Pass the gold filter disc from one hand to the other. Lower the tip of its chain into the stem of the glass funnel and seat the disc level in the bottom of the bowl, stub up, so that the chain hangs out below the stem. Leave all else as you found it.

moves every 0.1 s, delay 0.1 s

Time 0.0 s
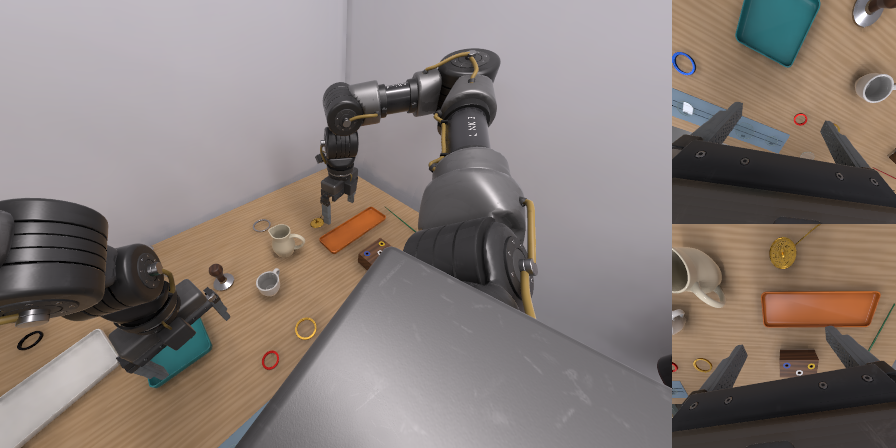C545 R505614377500600500560500580110e563530372 L437612284500600500560500580110e412499244 E447545

hold
E509499
E531498
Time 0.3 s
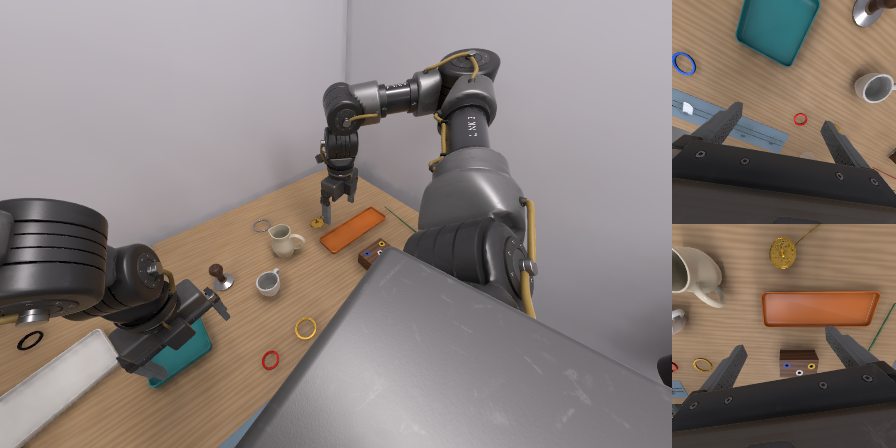C545 R505614377500600500560500580110e563530372 L437612284500600500560500580110e412499244 E447545

E563496
E596494
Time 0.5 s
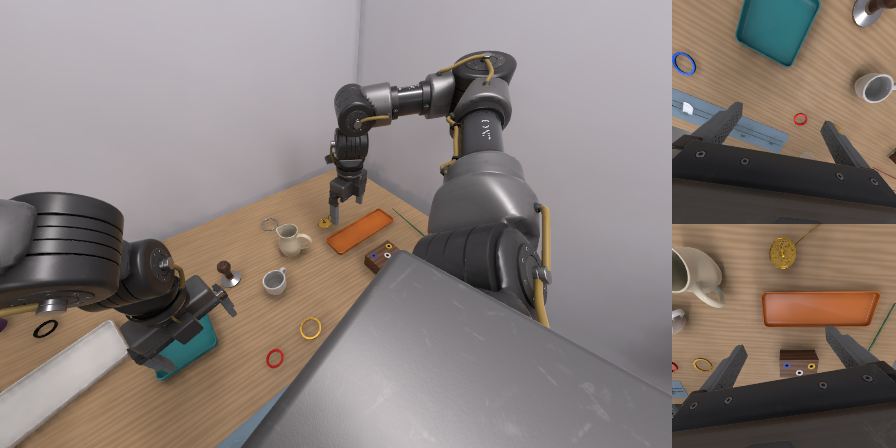C545 R515614376500600500566500575110e573530367 L441612289500600500566500575110e413499250 E451545

E622492
E638491
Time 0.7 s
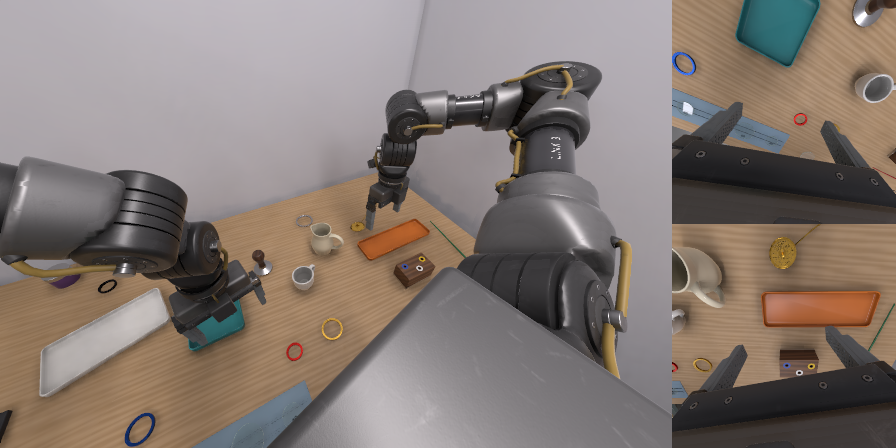C544 R557615365500600500585500553110e609530341 L460612303500600500585500553110e423500274 E467544

E641491
E631492
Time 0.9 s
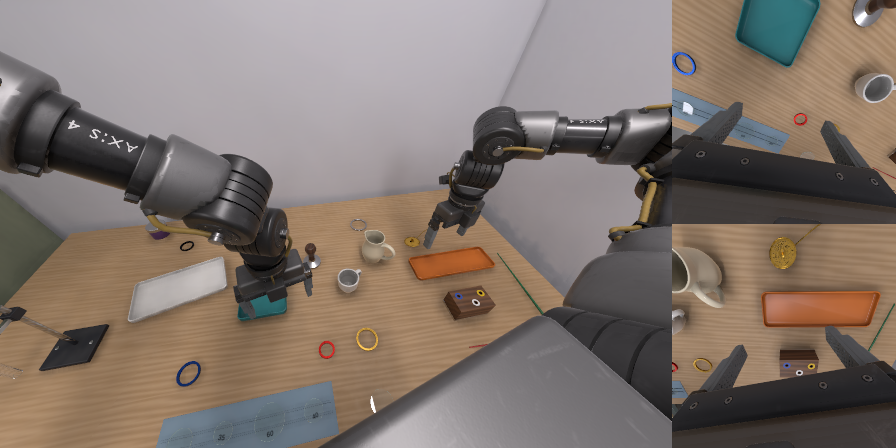C543 R596615341500600500597500525110e638531301 L485613312500600500597500525110e441500296 E485543

E608494
E575496
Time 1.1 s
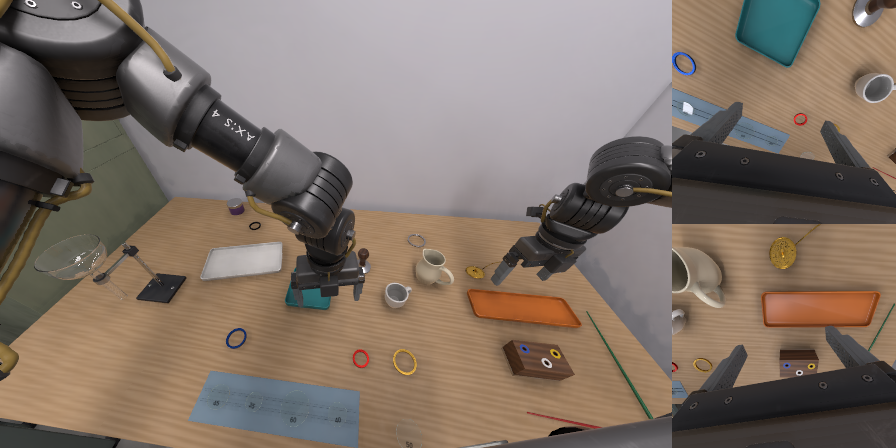C542 R617616319500600500600500504110e651531271 L503613313500600500600500504110e456500307 E497542

hold
hold
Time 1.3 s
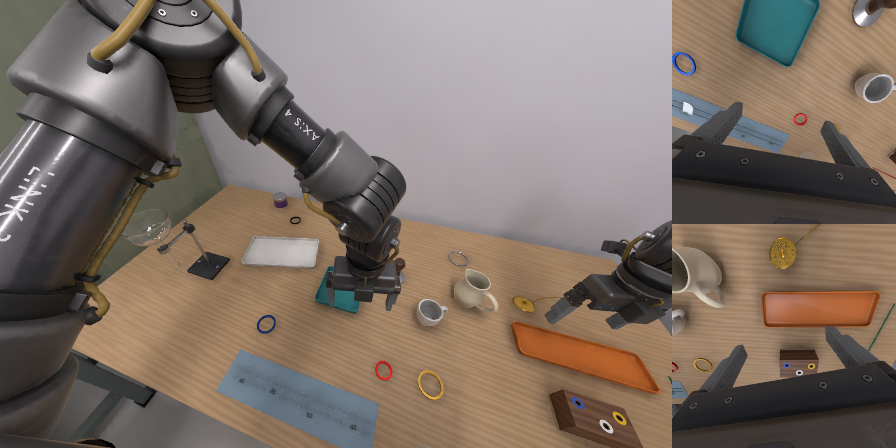C541 R632616297500600500599500486110e656531244 L518613311500600500599500486110e471501313 E508541

hold
hold
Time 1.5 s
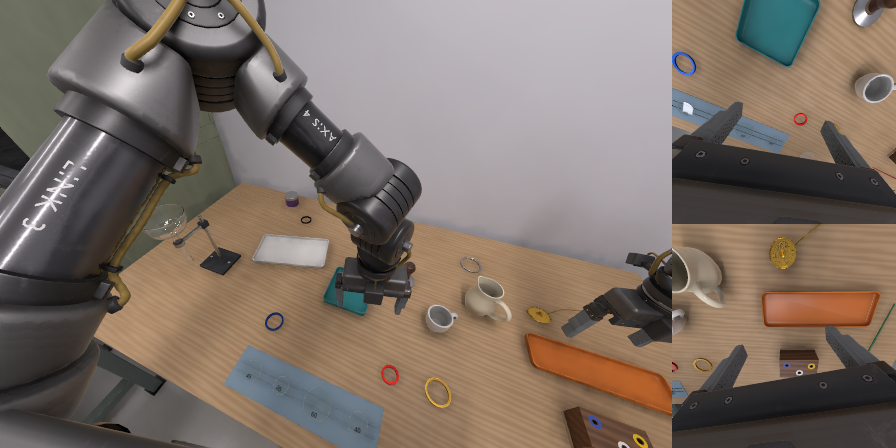C541 R633616294500600500599500484110e656531241 L519613311500600500599500484110e472501314 E509541

hold
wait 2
R500498500 L500498500
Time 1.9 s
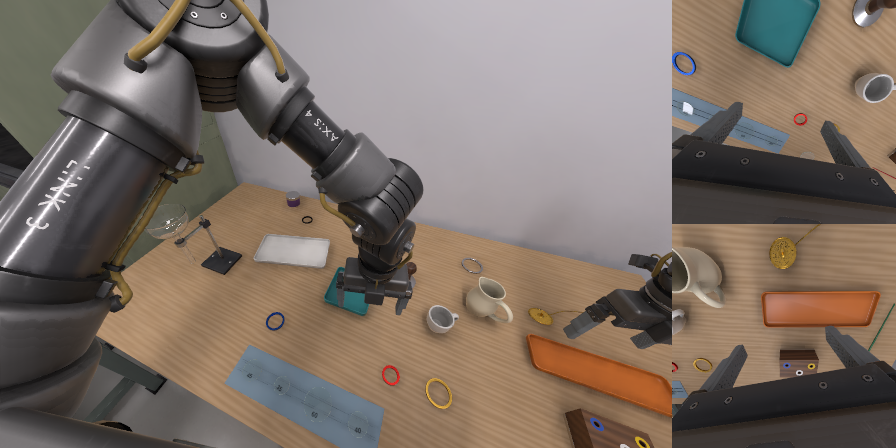C541 R633616294500600500599500484110e656531241 L519613311500600500599500484110e472501314 E509541

R500493500e500493500 L500493500e500493500
R500485500e500485500 L500485500e500485500
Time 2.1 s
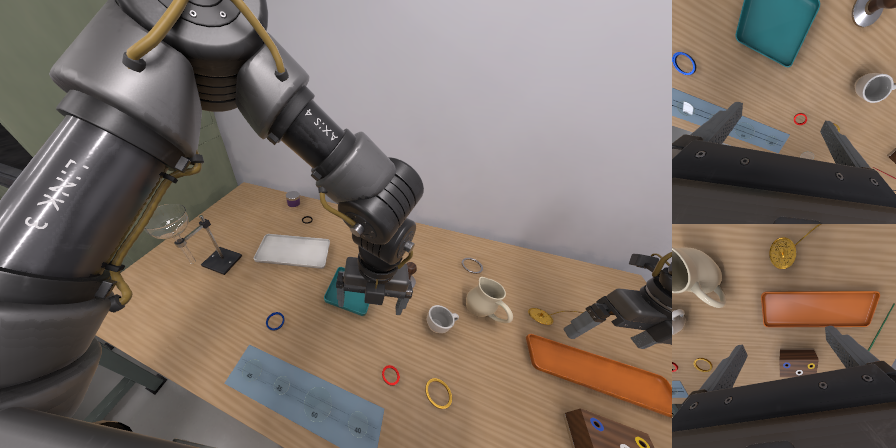C541 R633615294500600500599500484110e656531241 L519613311500600500599500484110e472501314 E509541

R499478500e500479500 L499478500e499479500
R499473499e500477499 L499474499e498476499
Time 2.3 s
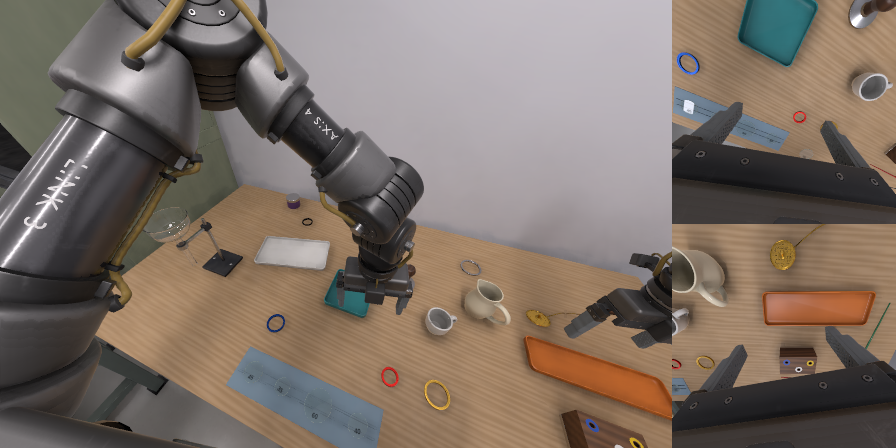C541 R633615294500600500599500484110e656531240 L519613311500600500599500484110e472500313 E509541

R499474499e500478499 L499475500e499476499
R500477500e500478500 L500477500e500477499
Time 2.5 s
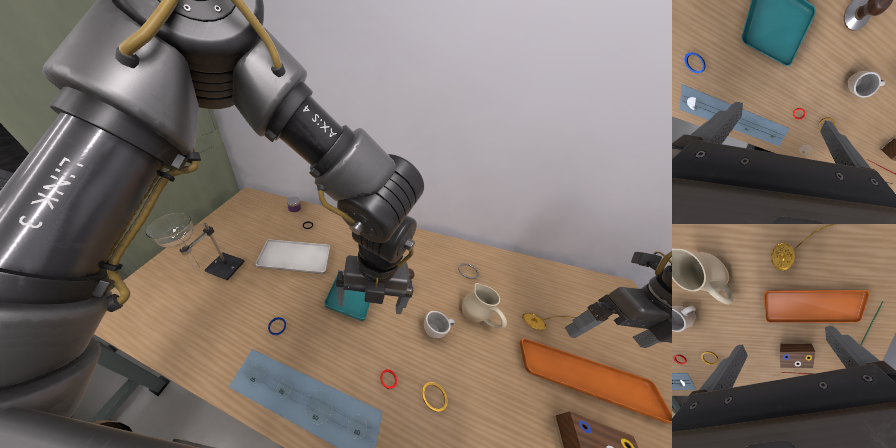C541 R633614294500600500599500484110e656531240 L519612311500600500599500484110e472500313 E509541

R500481500e500479501 L500480500e500479500
R500480500e500479500 L500479500e500479500
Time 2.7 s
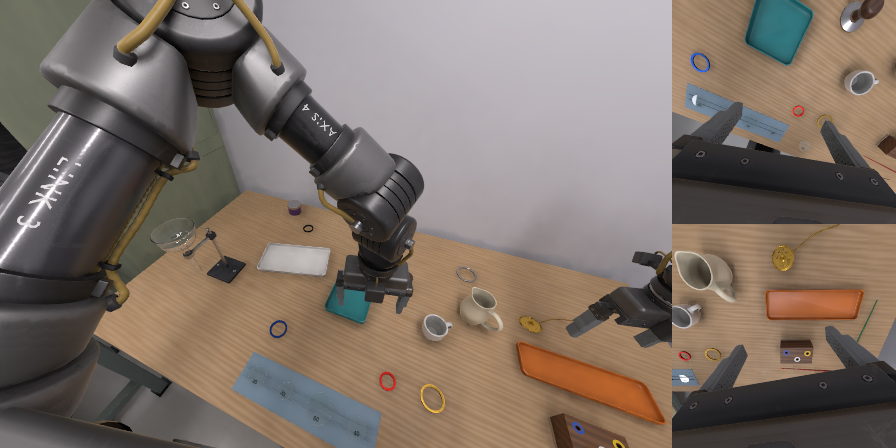C541 R633614294500600500599500484110e656532240 L519612311500600500599500484110e472501313 E509541

R500479500e500479500 L500479500e500479500
R500479500e500479500 L500480500e500480501
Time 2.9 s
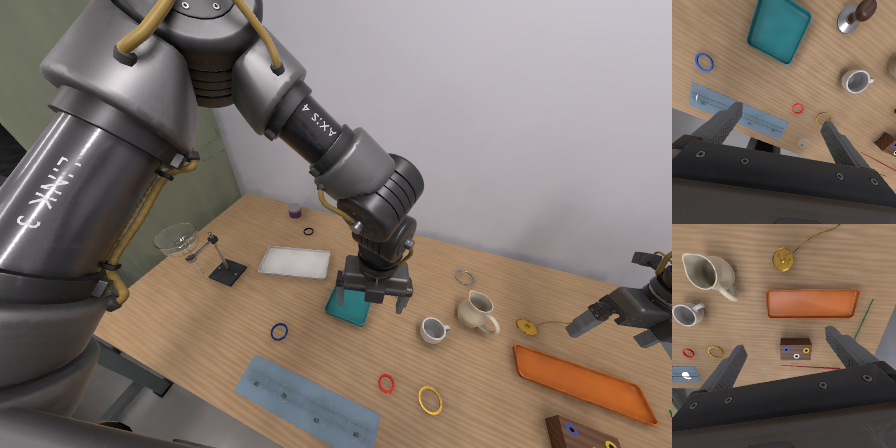C541 R633614294500600500599500484110e656532240 L519612310500600500599500484110e472501313 E509541

R499484500e500481501 L500485500e502483502
R499492500e500488501 L500491500e502490502
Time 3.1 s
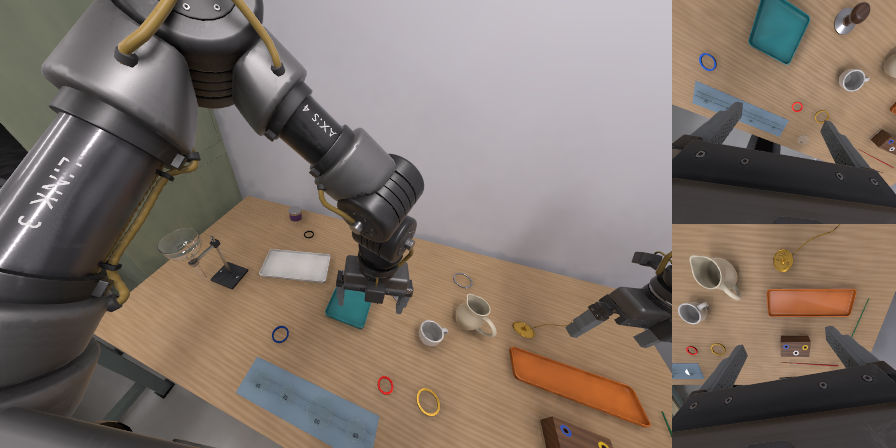C541 R633615294500600500599500484110e656531241 L519613311500600500599500484110e472500314 E509541

L500498500e501497501
hold
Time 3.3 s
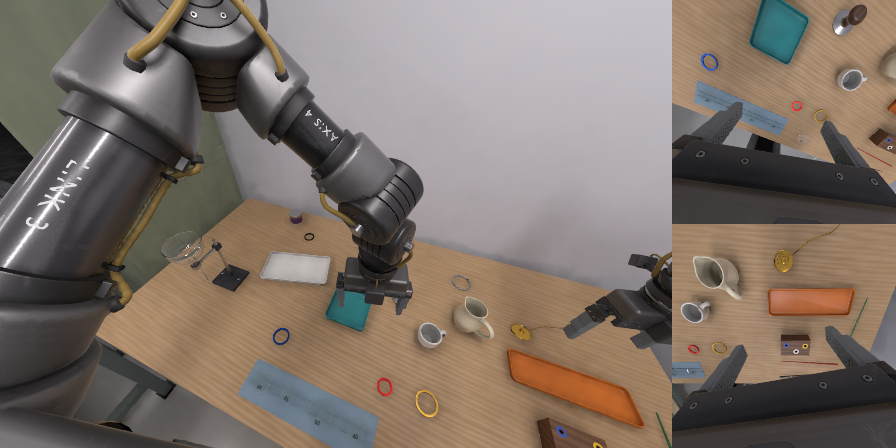C541 R633616294500600500599500484110e656531241 L519613311500600500599500484110e472501314 E509541

hold
hold
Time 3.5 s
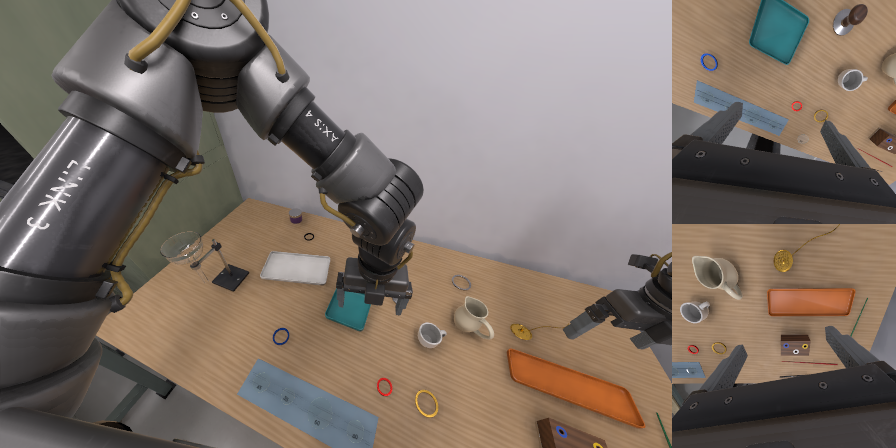C541 R633616294500600500599500484110e656531241 L519613311500600500599500484110e472501314 E509541

R500502501502500500466 L498498501500498500460
R501506502504500499500 L496497504501496499460
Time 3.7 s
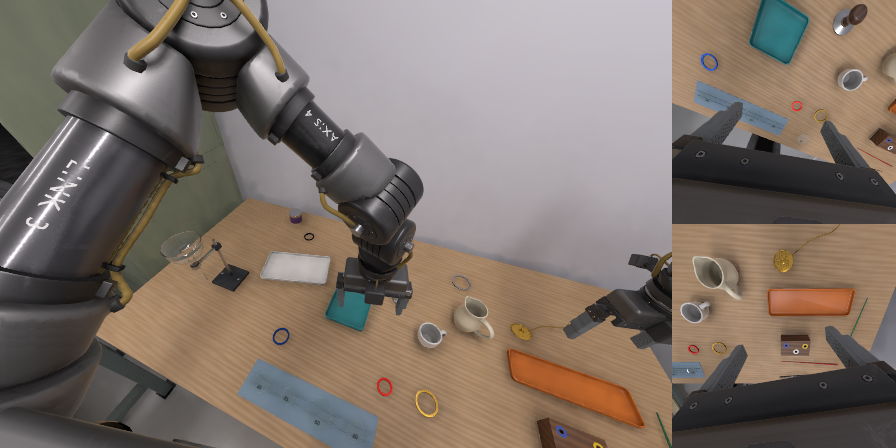C541 R633616294500600501599500484110e656531240 L519613311500600500599500485110e472501314 E509541

R503511504507500499500 L493495507501493498460
R504516506510500498500 L490492510501490497460
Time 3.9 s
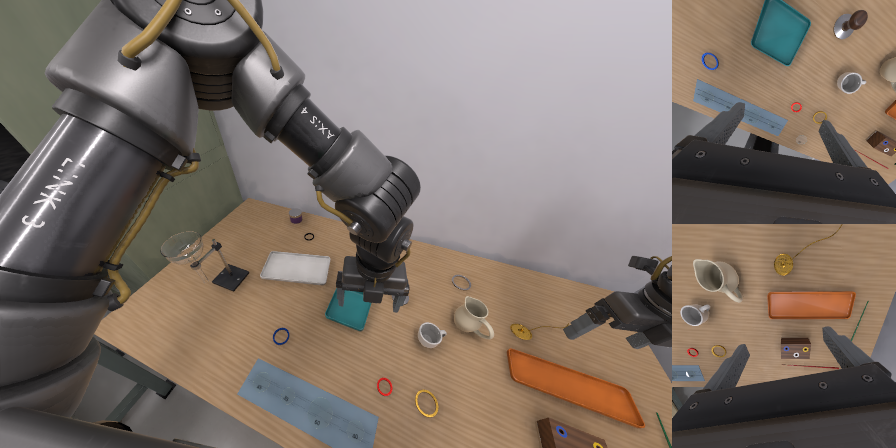C541 R633618295501600504599500484096e656532240 L518613312501600501599499488097e471500314 E509541

R504522508514500498500e508529479 L487490513502487497460
R505526510517500498500e509538472 L485488516503484496460
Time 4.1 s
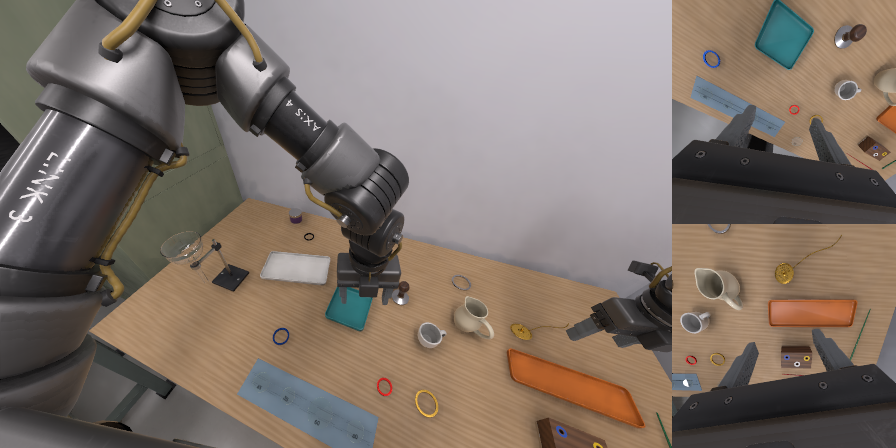C541 R634623297502599515599500484076e659539234 L515610315504600502600496499061e465499315 E509541

R506529510519501497500e507539470 L483487517503482496461
R507530511520501497500e505533468 L483487517503482496500
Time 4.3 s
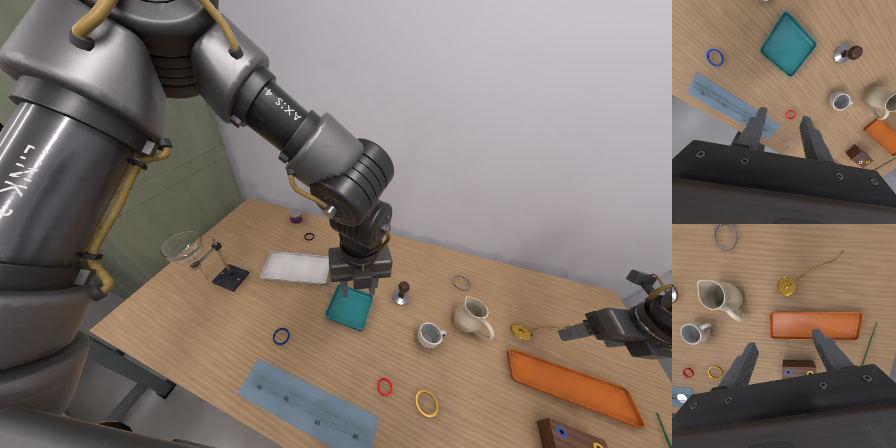C541 R635628298504597525599500484076e660544231 L513608318506600505599494509040e462498316 E509541

R506529511520500497500e502528465 L482487518503482496500
R506528511519500497500 L482486518503482495500
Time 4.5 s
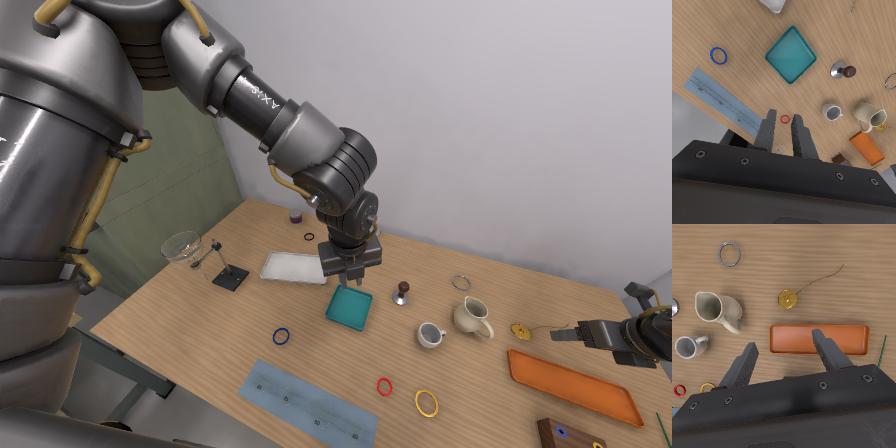C541 R637634301506592538599500484076e660551225 L509605322508599508597491522022e456496316 E509541

R506528510519501497500 L482486518503482495500
R507528511519501497500 L482487519503481496500
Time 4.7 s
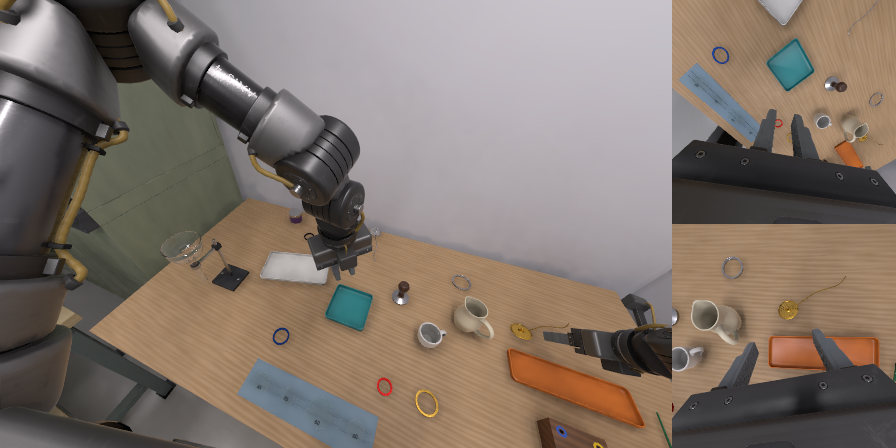C541 R638642304509584553599500483076e660557217 L504601327511599512591485538022e447494316 E509541

R508528512516501497500 L482487519503481496500
R508529514513500498500e500512513 L483487518503482496500e487497497
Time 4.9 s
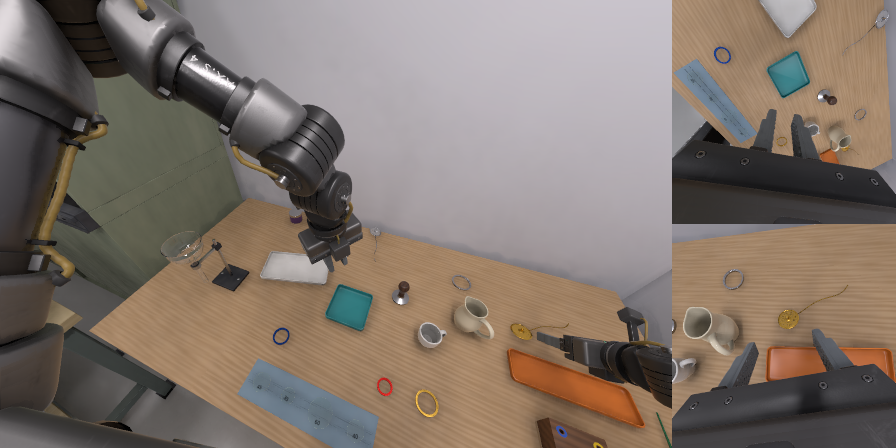C541 R640648307511577562598500482076e660558217 L501599331512598516584481550022e442492316 E509541

R506530517510500498500 L482487519503482496500e480492495
R505536520508500499500 L481487519503482495500e478493494
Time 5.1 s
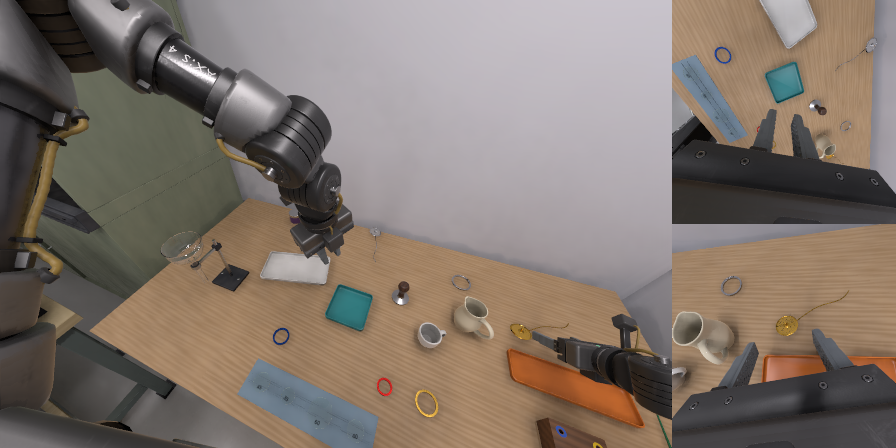C541 R641653309512574566598499482076e660561220 L497596335513597520576478561022e438491315 E509541

R503536521 L481487518503482495500
R502526517 L482487519503482496500
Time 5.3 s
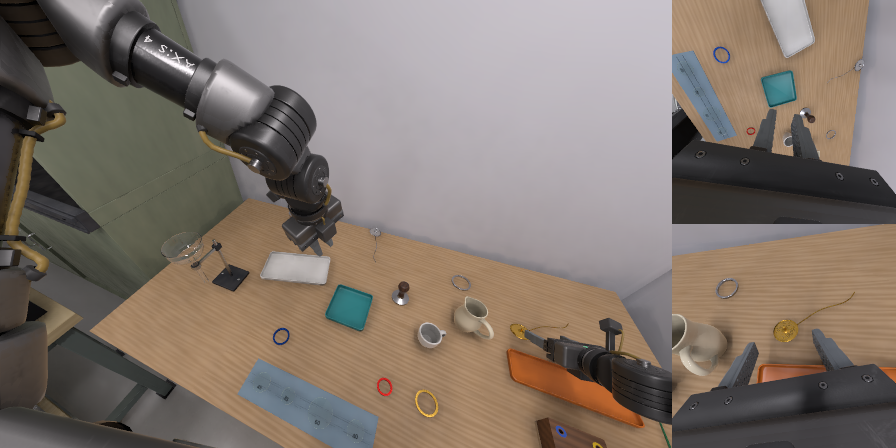C541 R642660313513571569598500482076e660563224 L494594338513596523569474568022e436490314 E509541

R501515512 L482486518503482496500
R500510506 L482486518503482495500e477504500
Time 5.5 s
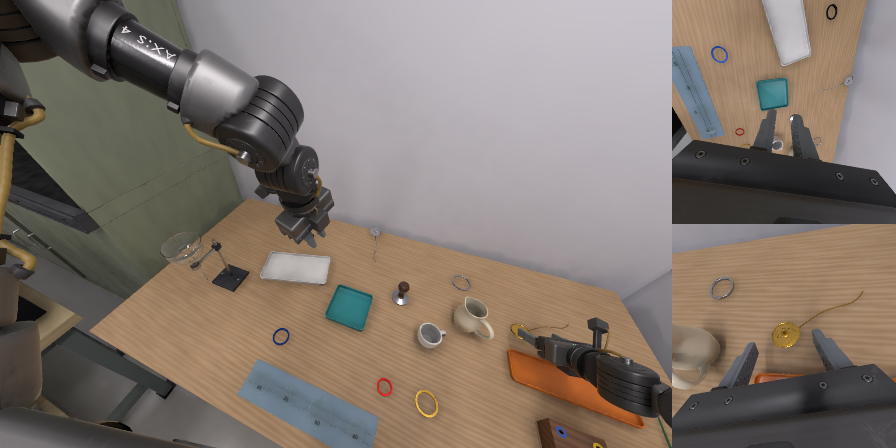C541 R643664316513571569598500482076e659567230 L490591342513596526558471576022e431490313 E509541

R499504502 L482487517503482496500e478506502
R499501501 L482488516503483496500e484501498
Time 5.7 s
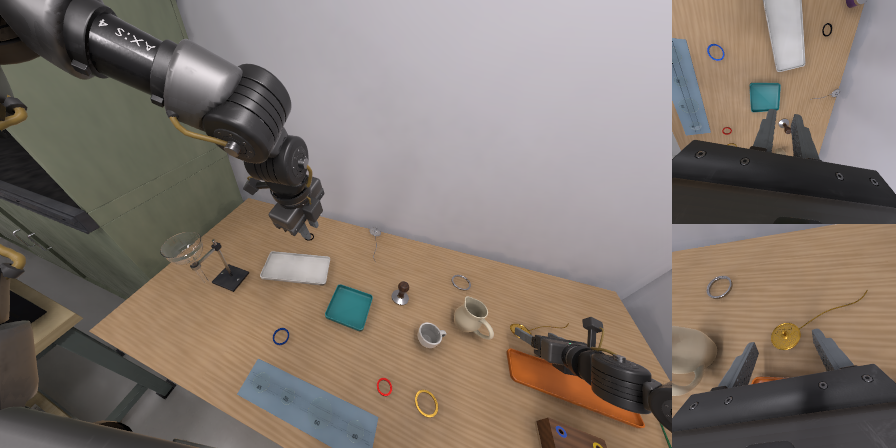C541 R643666317513571569598500482076e659568233 L486588346513595530546467583022e426490313 E509541

L485489515502485497500
L488491512502488497500
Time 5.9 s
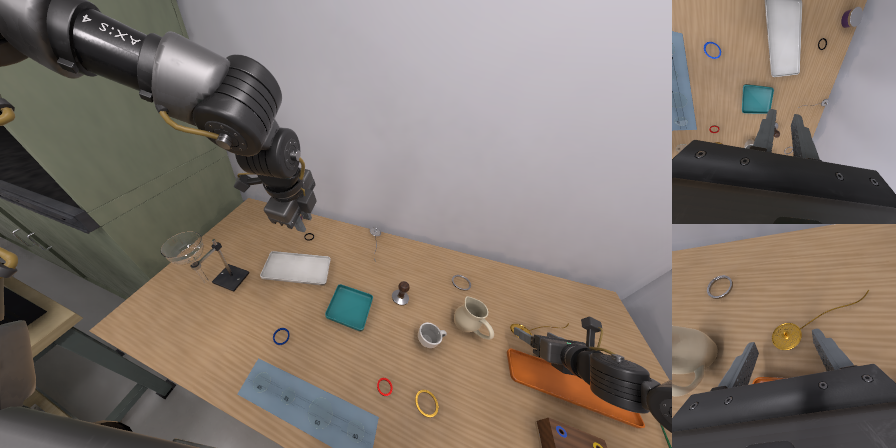C541 R643666317513571569598500482076e659569233 L482585350511593534532464588022e422490312 E509541

L493494507501492498500
L495497504501496499500
